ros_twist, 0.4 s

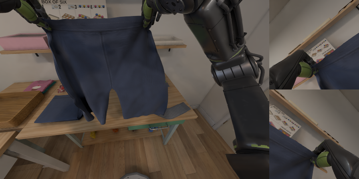R 507 -93 1422, 71 0 -71, 71 -1 71, 0, tips 15 40 125, 22 51 126, 5 51 126, -12 47 122, -28 49 109. L 505 232 1419, 71 1 -70, -70 -1 -71, 0, tips 15 -39 125, 21 -53 126, 4 -50 125, -13 -47 122, -27 -49 109. Base. Head -7 40. Camera 112 -6 1446, 76 -9 -65, -12 -99 0

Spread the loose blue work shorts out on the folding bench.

right_twist: {linear: {x: -0.015, y: -0.008, z: 0.005}, angular: {x: 0.00, y: -0.01, z: 0.00}}
right_gripper: {position: 0.000}
right_thumb: {thumb_x: 0.000, thumb_y: 0.000, thumb_z: 0.000}
right_index: {index_x: 0.000, index_y: 0.000, index_z: 0.000}
right_middle: {middle_x: 0.000, middle_y: 0.000, middle_z: 0.000}
right_ring: {ring_x: 0.000, ring_y: 0.000, ring_z: 0.000}
right_little: {little_x: 0.000, little_y: 0.000, little_z: 0.000}
left_twist: {linear: {x: -0.015, y: -0.008, z: 0.007}, angular: {x: 0.00, y: -0.01, z: 0.00}}
left_gripper: {position: 0.000}
left_thumb: {thumb_x: 0.000, thumb_y: 0.000, thumb_z: 0.000}
left_index: {index_x: 0.000, index_y: 0.000, index_z: 0.000}
left_middle: {middle_x: 0.000, middle_y: 0.000, middle_z: 0.000}
left_ring: {ring_x: 0.000, ring_y: 0.000, ring_z: 0.000}
left_little: {little_x: 0.000, little_y: 0.000, little_z: 0.000}
cmd_vel: {linear: {x: 0.001, y: 0.001}, angular: {z: -0.001}}
head: {pan: 0.00, tilt: 0.00}
